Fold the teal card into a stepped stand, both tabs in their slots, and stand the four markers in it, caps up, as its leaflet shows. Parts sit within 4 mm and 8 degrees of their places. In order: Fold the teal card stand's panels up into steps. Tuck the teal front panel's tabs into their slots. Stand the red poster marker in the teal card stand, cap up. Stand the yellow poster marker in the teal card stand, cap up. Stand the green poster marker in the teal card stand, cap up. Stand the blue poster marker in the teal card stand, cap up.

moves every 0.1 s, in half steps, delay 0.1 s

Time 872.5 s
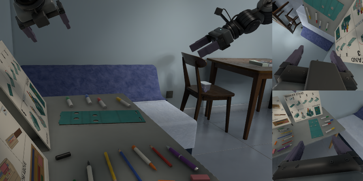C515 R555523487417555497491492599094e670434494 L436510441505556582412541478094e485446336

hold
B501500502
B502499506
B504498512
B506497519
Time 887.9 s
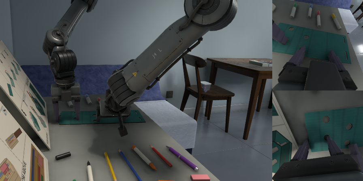C515 R441589461502600507595496529061e445478522 L480587466482562577597500523082e539489391

R510498504498500496500
R510496504490500494500
R510496504484500492500
R510494502482502488500
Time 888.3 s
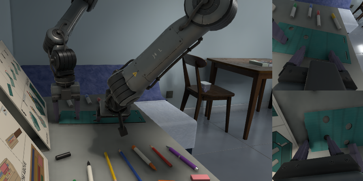C515 R441588461504600500596496529061e445477526 L480587466482562577597500523082e539489391

R512492502480504482500
R512488500478508478500
R512484500478510474500
R514482500478512470500
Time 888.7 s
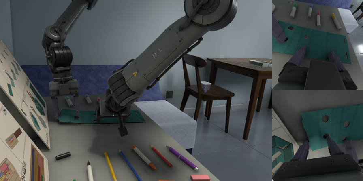C515 R442586461518597483596487525061e444475533 L480587466482562577597500523082e539489391

R514480500480512470500
R514478500480512470500
R516476502480510468500
R518472502482508468500
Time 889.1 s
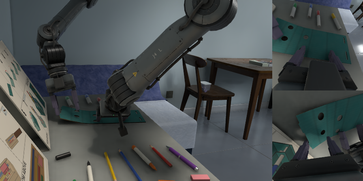C515 R442581461536587466593470520061e444473536 L480587466482562576597500523082e539489391

R520468502486508466500
R524466504494504468500
R528464504502502470500
R532462504506500472500
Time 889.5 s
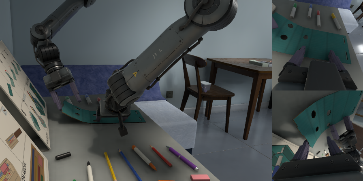C515 R445574461552576460585452519061e442473535 L480587466482562576597501523082e539489391

R536462504506498478500
R542464506504498486500
R544470508502500490500
R542494508
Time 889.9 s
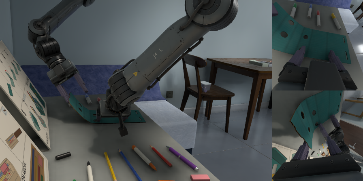C515 R453566462560571462580442517060e442472538 L480587466482562576597501523082e539489391

R540516504
R538528500498500500500
R534530496498500502500
R530526496500500504500
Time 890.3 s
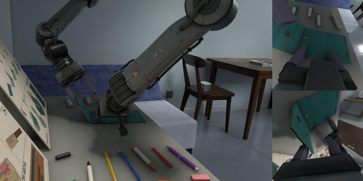C515 R459570463559571461580443517060e446473538 L480587466482562576597501523082e539489391

R526526494500500502472
R502526494
R480526492500498500500
R468526490
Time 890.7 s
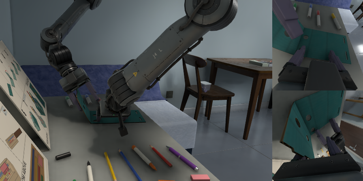C515 R459576461558572462581444518043e446475534 L480587466482562576597500523082e539489391

R468524492
R480514496
R494504498
hold
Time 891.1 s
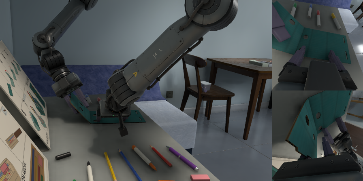C515 R455579460558572462581444518033e444476529 L480587466482562576597500523082e539489391

R502500500500500500467
hold
hold
R500502500
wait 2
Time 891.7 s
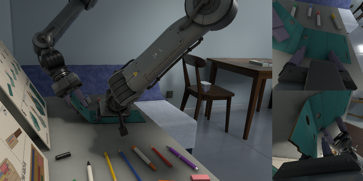C515 R455579460558572462581444518014e444476528 L480587466482562576597500523082e539489391

hold
hold
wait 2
R514496502
R524492506500500498500
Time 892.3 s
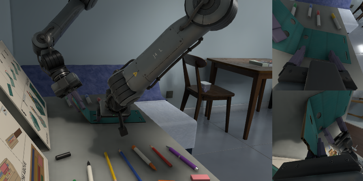C515 R455579460558572462581444518007e444476529 L480587466482562576597500523082e539489391

R530496506500500496500
R532500508502500494500
R538506508502500490500
R542512510502500488500
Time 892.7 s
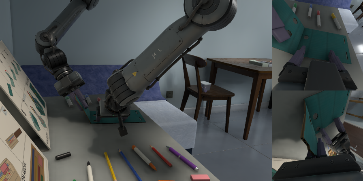C515 R457577461558572462581444518007e445476531 L480587466482562577597500523082e539489391

R546520510502500486500
R550526510502500486500
R544528510
R532522508502500496500
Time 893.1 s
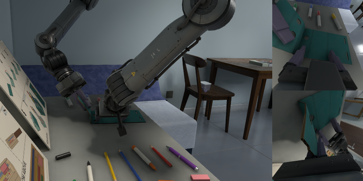C515 R461579462564567462576438517007e446477528 L480587466482562577597500523082e539489391

R508506502
R492496498502500498500
R486494496
R486496496502500498510
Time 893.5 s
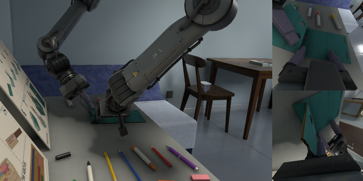C515 R462579462565567463575436517007e445477527 L480587466482562577597500523082e539489391

R494498498500500498509
R500500500
hold
hold
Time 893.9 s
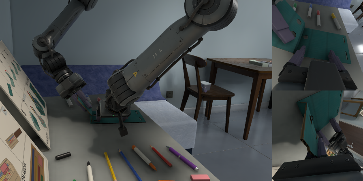C515 R460578461565566463575436517016e444477526 L480587466482562576597500523082e539489391

hold
R500500502
R486494510500500498500
R470484520502500496500
